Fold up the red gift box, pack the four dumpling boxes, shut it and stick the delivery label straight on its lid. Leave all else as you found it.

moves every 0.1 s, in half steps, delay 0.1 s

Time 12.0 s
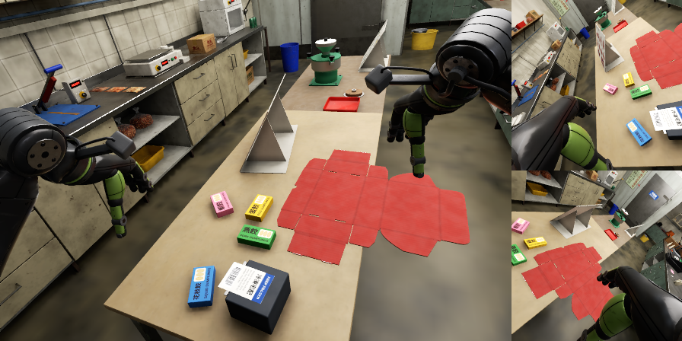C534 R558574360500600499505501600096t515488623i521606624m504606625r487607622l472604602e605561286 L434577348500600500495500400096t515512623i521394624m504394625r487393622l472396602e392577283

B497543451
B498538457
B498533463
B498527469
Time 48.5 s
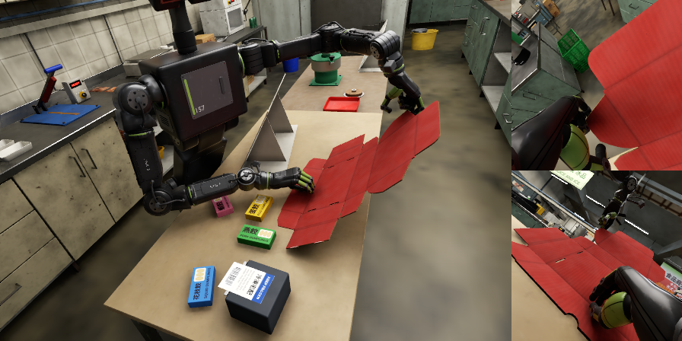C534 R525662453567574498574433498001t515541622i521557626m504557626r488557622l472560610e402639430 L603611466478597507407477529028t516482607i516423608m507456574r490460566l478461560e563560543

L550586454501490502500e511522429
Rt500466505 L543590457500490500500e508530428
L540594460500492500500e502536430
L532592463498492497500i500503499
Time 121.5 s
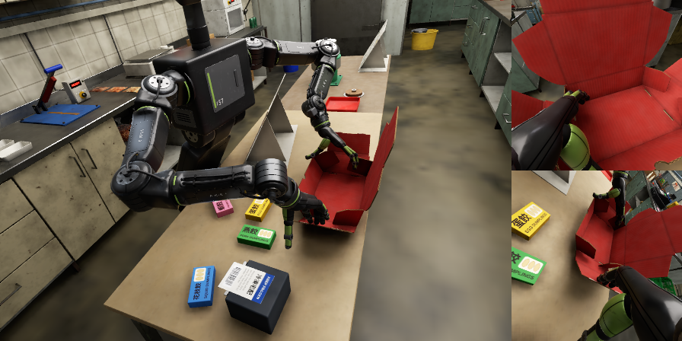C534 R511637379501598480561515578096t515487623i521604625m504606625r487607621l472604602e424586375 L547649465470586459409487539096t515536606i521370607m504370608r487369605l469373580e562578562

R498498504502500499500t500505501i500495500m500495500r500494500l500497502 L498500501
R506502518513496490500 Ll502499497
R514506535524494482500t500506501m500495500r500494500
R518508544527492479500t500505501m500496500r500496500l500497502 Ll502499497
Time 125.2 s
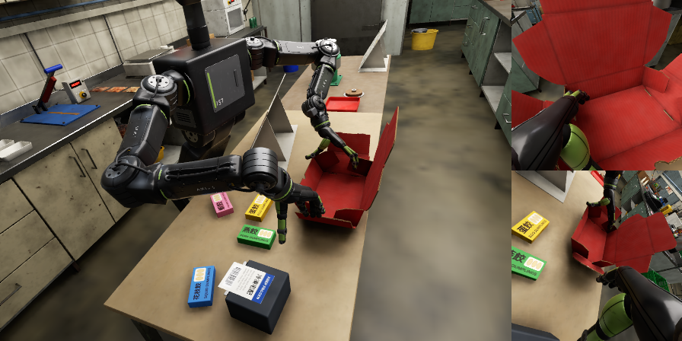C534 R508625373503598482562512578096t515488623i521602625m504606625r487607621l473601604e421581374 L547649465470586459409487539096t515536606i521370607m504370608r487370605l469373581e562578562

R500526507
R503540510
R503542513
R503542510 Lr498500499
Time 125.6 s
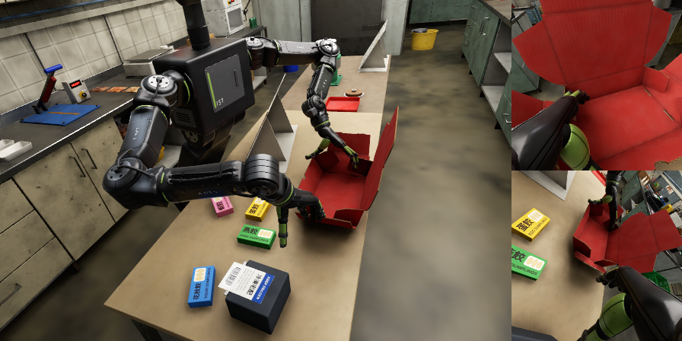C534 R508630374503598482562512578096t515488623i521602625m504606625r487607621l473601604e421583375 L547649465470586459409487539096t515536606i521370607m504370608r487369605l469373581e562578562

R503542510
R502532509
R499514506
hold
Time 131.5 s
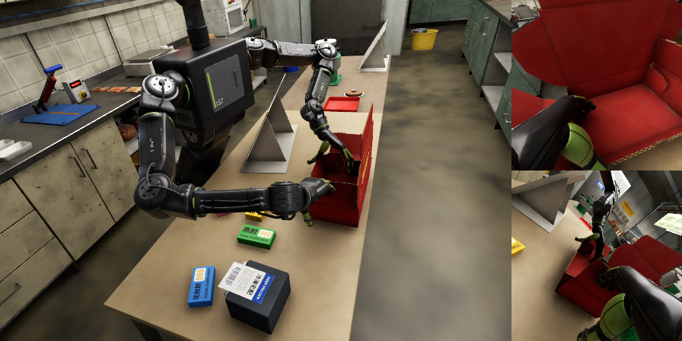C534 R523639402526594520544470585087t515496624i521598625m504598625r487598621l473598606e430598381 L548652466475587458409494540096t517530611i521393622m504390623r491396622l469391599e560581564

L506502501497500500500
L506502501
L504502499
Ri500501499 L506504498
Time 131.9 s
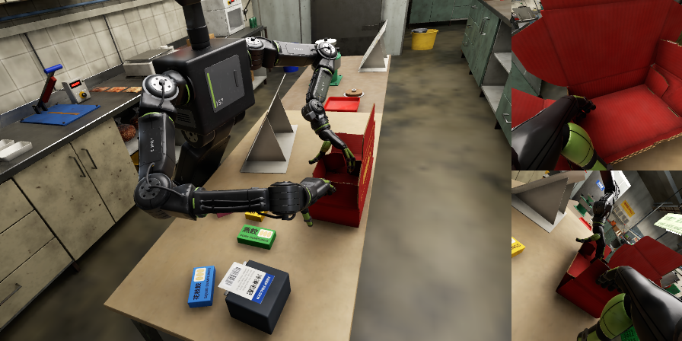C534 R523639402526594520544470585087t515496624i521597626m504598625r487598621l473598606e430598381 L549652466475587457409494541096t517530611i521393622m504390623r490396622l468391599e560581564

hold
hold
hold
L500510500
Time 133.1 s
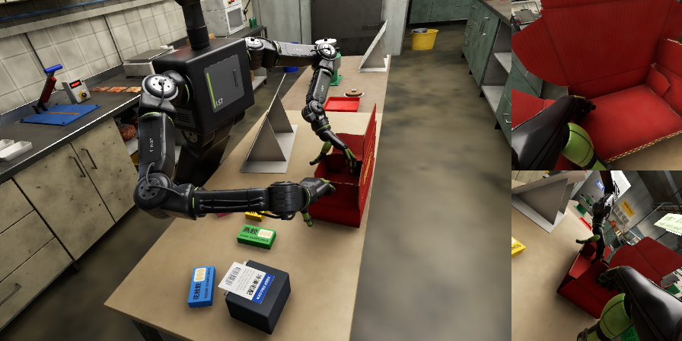C534 R523639402526594520544470585087t515496624i521598625m504598625r487598621l473598606e430598381 L550653466477587457409496540096t517530611i521393622m504390623r491395622l469391599e560581563

R549512564526492488500i499496500m500495500r500495500l500497501e542534528 L501512502
R534512557524498489500t500504500i499497500m500495500r500495500l500496502e525536526
R522518549518500491500t500504500i500497500m500495500r500495500e514532525
R515522536511500494500t500504500m500495500r500495500l500493502
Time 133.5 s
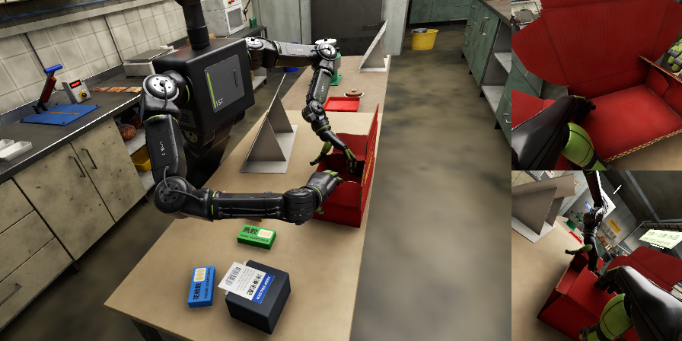C534 R532640414532587537537452579074t515501624i521588626m504592625r487592621l473595607e438605386 L550653466477587457409496540096t517530611i521393622m504390623r491395621l468391599e560582563

R514524525t500504500i500497500m500495500r500495500l500493502
R513522517497500502500t500504500i500496500m500495500r500495500l500494501
R513518510484500509500t500504500m500495500r500495500l500494500
R513516507475498514500t501500500i500496500m500495500r500495500
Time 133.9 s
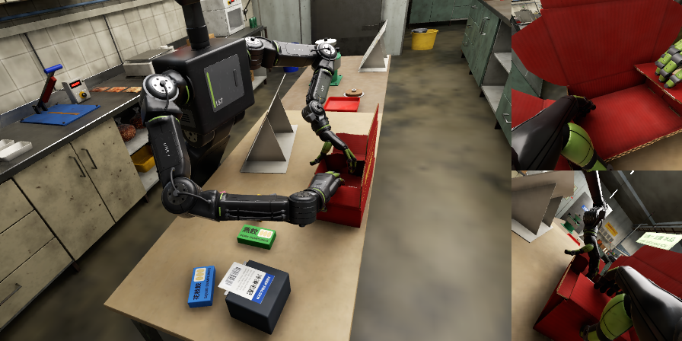C534 R535645420533585540537449578065t515504624i521585626m504585625r488585621l473586609e440608390 L550653466477587457409496541096t517530612i521393622m504390623r491394621l468391599e560581563

R512516506469498516500t500500501i500496500m500495500r500495500l500496500
R511518504466500518500t499500500i500495500m500495500r500495500l500495500
R511518502466500518500i500499500m500498500r500495500l500495500
R509518498468500517500t500508500i500497500l500497500
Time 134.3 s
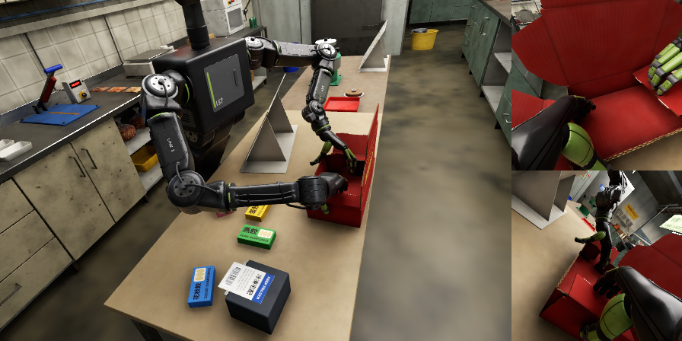C534 R537649420521596520541473587061t515504625i521580626m504580625r488579621l473580609e446604388 L550653466477587457409496541096t517530612i521393622m504390623r491394621l468391599e560581563

R506520495472500516500
R505520494478502514500
R504516492483502511500t500506500i500495500m500496500r500496500l500497500
R504514492489500508500t500505499i500494499m500495499r500495500l500496500
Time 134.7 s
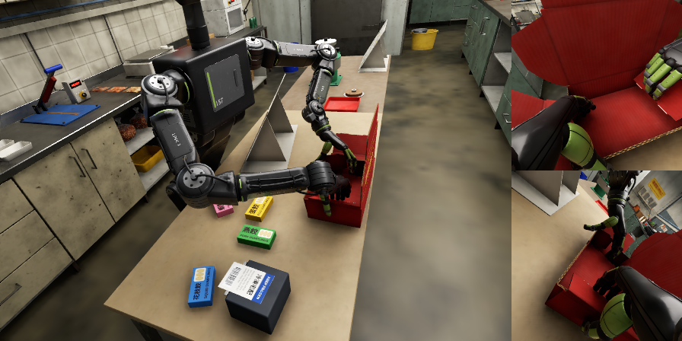C534 R538653419511599502543494590053t515511625i521580626m504580625r488577621l473578609e452599388 L551653466478587457409496540096t516529612i521393622m504390623r491394621l468391599e560582563

R503512490494500505500t500505499
R503514488495500504500
R499514486t500502500
R496516485503500500500e496500498
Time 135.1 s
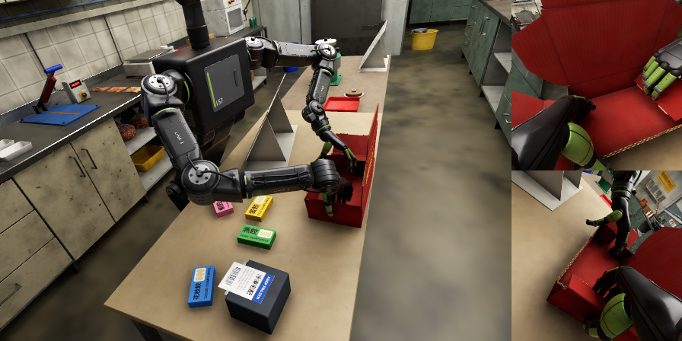C534 R539655418507600498542499591048t515515624i522577625m504578625r488573621l472574609e455598389 L551653466478587457409497541096t516528612i521393622m504390623r492394621l468391599e560582563

R494516482510502497500m500496500
R491514479515502493500
R490512477517502492500r500499500
R490508480518502494500r500499500
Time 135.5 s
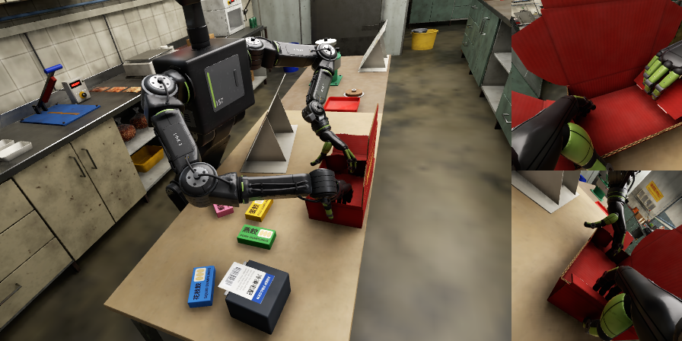C534 R539656417512599508542488590048t515516624i522579625m504579625r487575622l472574609e453600389 L550653466477587457409497541096t516528613i521393622m504390623r492394621l469392600e560582563

R491502482512502496500
R492498483502500499500r500498499
Rr500498499
R494500489
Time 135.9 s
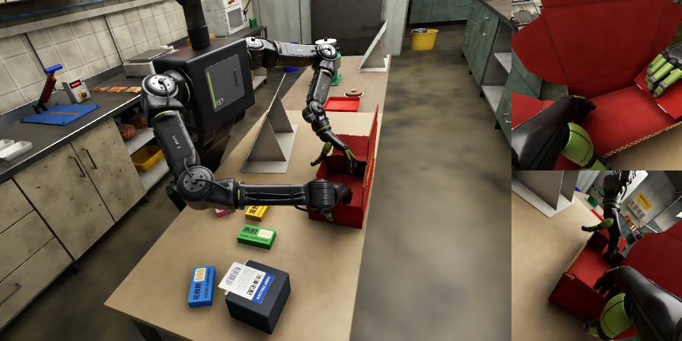C534 R538656415515598514541481589048t515516624i521580625m504580626r487576622l472574609e451602389 L550653466477587457409496541096t516528613i521393622m504390623r493394621l469392600e560582563

R499498498500500500500r500499500 L499498498500500500500
hold
hold
Rr500499500
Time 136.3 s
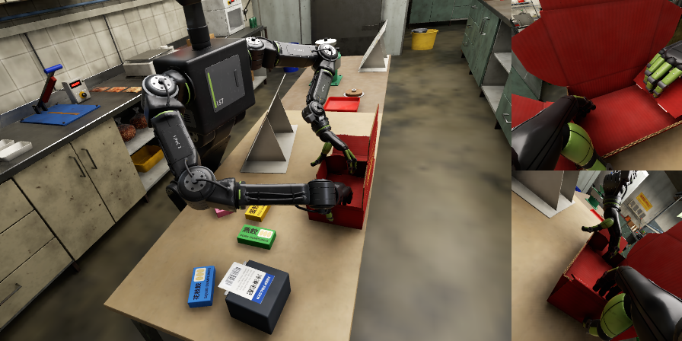C534 R539656415515598515540481589046t515516624i521578625m504577625r487575622l472574609e451602389 L550653465478588457409497542096t516528613i521393622m504390623r491395622l468392600e560582563

L498500504
R496500498
hold
Rr500499500 Lt499499501m500501500
Lt499498502i500501501
R494498492491502504500 L499506506499496506500t500497502i500502501
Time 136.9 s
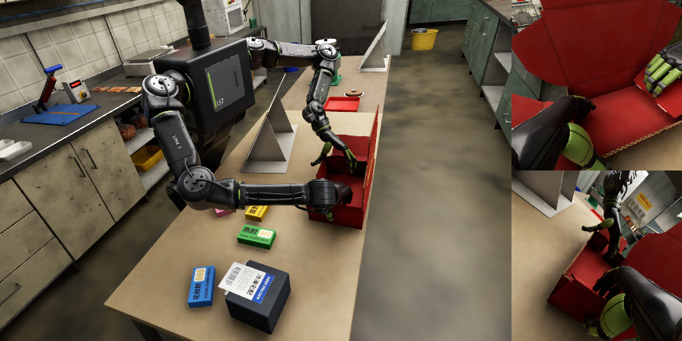C534 R539656415515598515541481589046t515516624i521577625m504577625r487575622l472574609e451602389 L550653465477587457409497542096t515528613i521393622m504390623r491395621l468392600e560582563

R490496487482502509500t500504500i500493500m500494500l500496500 L500512510499494508500t500496501m500501501
R492496489477502510500 L500512510499494508500t500494502i500504502m500504502r496500500l504504503
R495498494480502510500 Lt500493504i500505503m499506503
R495502494488502507500 Lt500492504i500506503m499507502
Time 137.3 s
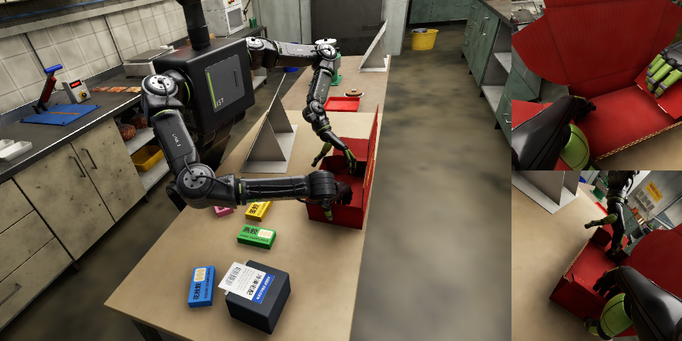C534 R538655415510599504542492590045t516519624i521579626m504579626r487575622l472571609e452599388 L550653465476587456409496541096t515523616i521395623m505391623r494394621l469392600e560582564

Lt501489504i500509503m499508502
Rr500499500 L498512507t500490503i500508502m499507501
R499498498500500500500 L499498498500500500500t500491502i500506501m499506501
Lt500492502i500504501m499505501
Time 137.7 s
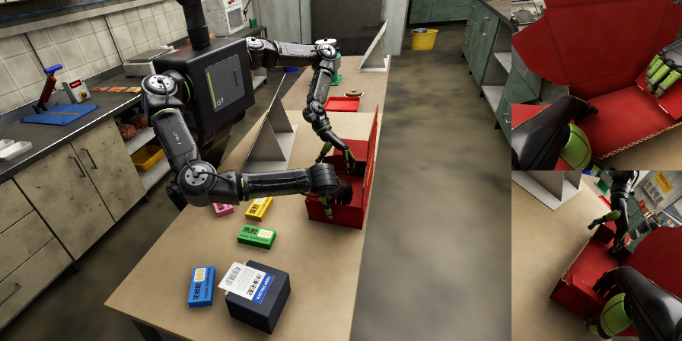C534 R538654415508600500542497591043t516520624i521578626m504579626r487575622l472570609e453598387 L551653466477587456409497542095t515511621i521404627m506397625r494397622l470394601e560582564

Rr500499500 Lt500489502
Rt500502499m500496499 Lt500490502i500507500m499508500r495509500l504510505
Rm500497499r500499500 Lt500490502i500507500
R496502498 L498504504t500490502i500507499m499507499r496509500l504510505
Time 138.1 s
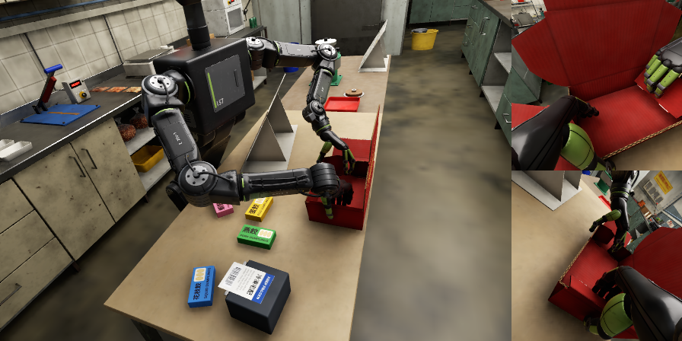C534 R538654415508600500542497591041t515519624i521575626m504575626r487573622l472570609e453598388 L551653465478587457409498542084t515504623i521408628m505401626r492397622l468395602e560582564

R494506495497500502500r500499500 L498510507499496508500t501480505i500513497m499513499r496513500l505514505
R493510490495500504500 L498516507500494513500t500486504i500508497m500511499r496513500l505510504
R494510492r500499500 Lt499491503i500502499m500506500r496511500l505502501
R494510495m500496499 Lt497492502i500494500m500499500
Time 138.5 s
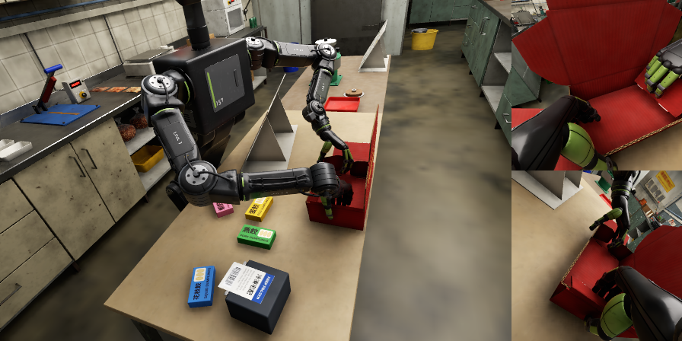C534 R538655414507600498543499590040t515520623i521574626m504576626r487572622l472570609e454598388 L550653466476587456409496542071t518506625i521424626m504416625r491413621l468404607e560582564

R494510495 Lt497494501i500494500
Rr500499500 Lt496495501i500495500m499498500l502501500
Rt500500501 Lt495495501m500498500l501500500
Lt495496501i500497500l500501500
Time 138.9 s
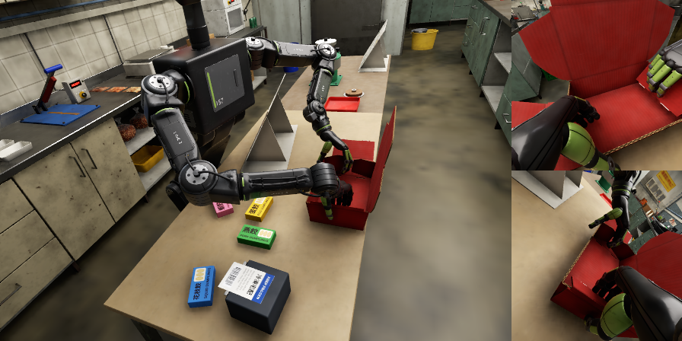C534 R538655414507600498542499591039t515520623i521574625m504575625r487572622l472570609e454598388 L551654466475586456409494541078t520509624i521417625m504416625r488419621l472402606e560582564

hold
Rm500496500r500499500 Lt496496501l500499500
Ll500492496
Rm500497500
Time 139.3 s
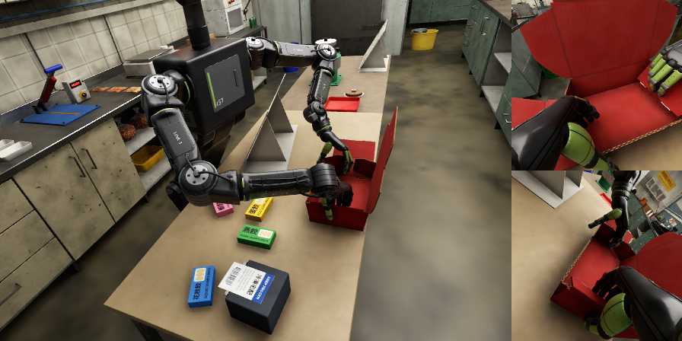C534 R538655414507600498542499591040t515519624i521573625m504574625r487571622l472570609e454598388 L550654466474586456409493540081t518510624i521414625m504414625r487419621l472401605e560582564

Rr500499500 L500502500t497498500i500497500m500497500r500497500l500495497
L500498500t497503498i500486498m500486499r500484500l500496497
L500492500t497510495i500476495m500476497r500478499
R496506498498500501500t500502499m500498500r500499500 L497484500t499513494i500475494m500479497r500472495
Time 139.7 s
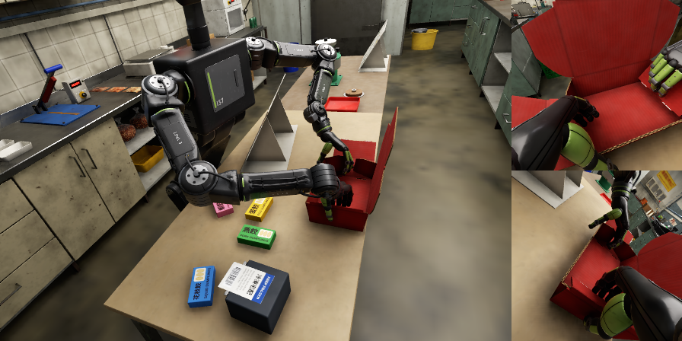C534 R538655414507600498542499591040t515518625i521573625m504573625r487570622l472570609e454598388 L551655466474586456409493540084t516509624i521410625m504410625r487414622l472393601e560582564

L497476500t500508496i500484495m500483496r500480495l500496497
L499466498t500503498r500488496
Rm500499500 L499456498
Rr500499500 L499448498l499496497
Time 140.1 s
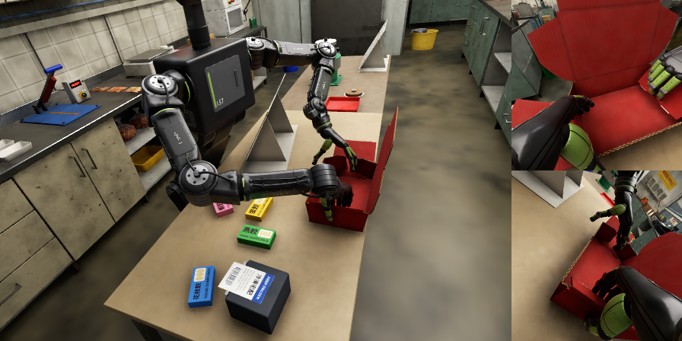C534 R538655414507600498542499591039t515518624i521572625m504573625r487570622l472570609e454598388 L551650466474586456409493540096t515521618i521386619m504386621r487386617l473392600e560580566

L499450498502508496500e505464504
L499462498508520491500e508462497
L498472497510528487500l499497497e506470498
L498476497510530487500e505470494
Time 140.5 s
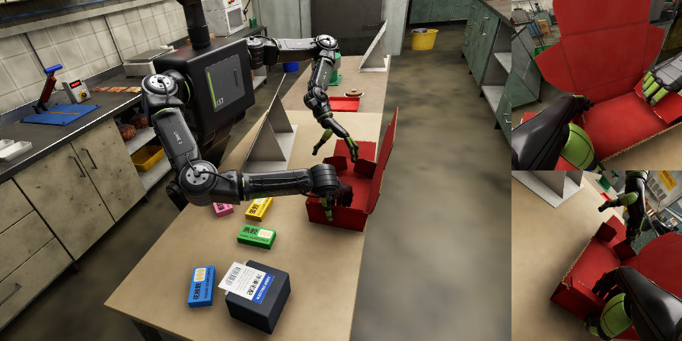C534 R538656414507600498542499591039t515518624i521572625m504573625r487570622l472570609e454598388 L551640466474588459411495546096t515521618i521385619m504384620r487385617l473390599e561573567

L498474497509530488500
L498474497509530488500l499497497
L499480498507524490500
hold
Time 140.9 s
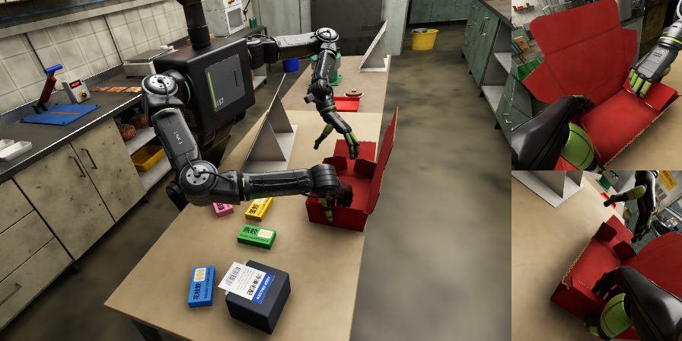C534 R538656414507600498542499591039t515518624i521572625m504573625r487570622l472570609e454598388 L551636466474592472423499564096t515521618i521385619m504384620r487385617l473390598e562566566

L499496498502502499500
hold
hold
Li500501500
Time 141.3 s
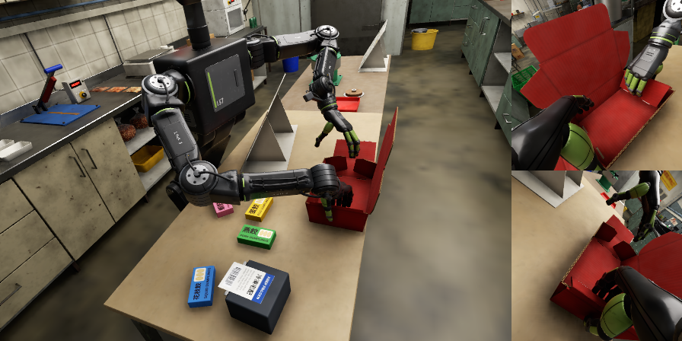C534 R538656414507600497542499591039t515518624i521572625m504573625r487570622l472570609e454598388 L551634466475593474427499568096t515521618i521385619m504384620r487385617l473390598e562565566

Lt500498502i500503502m500502501
Rm500498500 Lt500495504i500505504m500505503r500503502l499498499
Lt500493504i500508505m500507504r500506504l499501501
Lt500493504m500507504r500508504l499504503
Lr500506503l500506504
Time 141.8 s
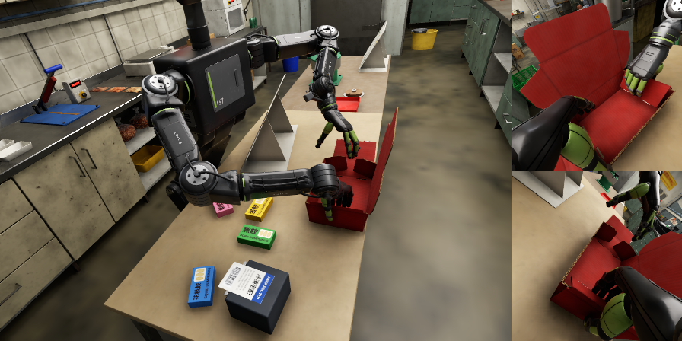C534 R538656414507600497542499591039t515518624i521572625m504573625r487570622l472570609e454598388 L551634466475593474427499568096t515517621i521389622m504389623r487387618l472389598e562565566

hold
hold
hold
L515500503510494493500t500491501i500510501m500511500r500506500l500508504
L534502505518488484500r500508500
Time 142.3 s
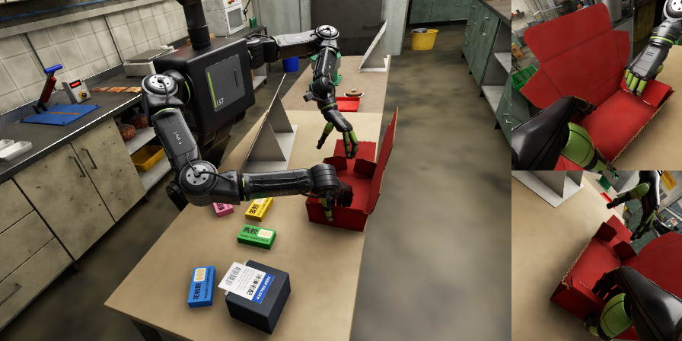C534 R538656414507600497542499591039t515518624i521572625m504573625r487570622l472570609e454598388 L551634466475593474427499568096t515512623i521394624m504393625r487393621l472395602e562565566

L541500504521486481500t500492501i500506501m500505500r500506500
L541500504521486481500m499500500r500506500
L539502505524486482500i500501500m500501500
L538504504522488483500e509482456
